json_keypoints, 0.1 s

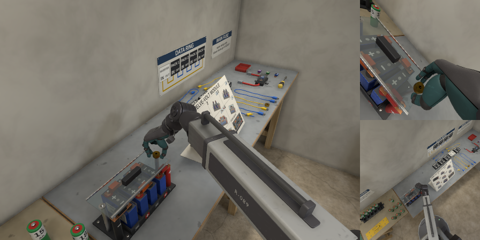R 635 -236 151, -1 -1 -100, 97 24 -2, 35, tips 15 23 122, 24 72 123, 6 72 123, -9 31 78, -18 32 70. Base. Camera 177 283 762, 46 -70 -55, -83 -55 0
{"arm": {"points": [636.6, -234.9, 271.4, 608.3, -243.1, 151.9, 661.4, -229.8, 151.0], "thumb": [15.2, 22.6, 121.9], "index": [24.0, 72.1, 123.1], "middle": [6.1, 72.5, 122.5], "ring": [-8.7, 31.3, 78.4], "little": [-18.0, 32.0, 69.8]}, "base": [0.0, 0.0, 0.000]}

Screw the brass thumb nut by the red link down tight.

{"arm": {"points": [634.9, -237.8, 271.7, 614.1, -256.4, 151.9, 654.1, -219.3, 151.6], "thumb": [15.3, 22.7, 121.9], "index": [24.0, 72.0, 123.1], "middle": [6.1, 72.4, 122.6], "ring": [-8.8, 31.2, 77.3], "little": [-17.8, 32.2, 70.5]}, "base": [0.0, 0.1, 0.000]}
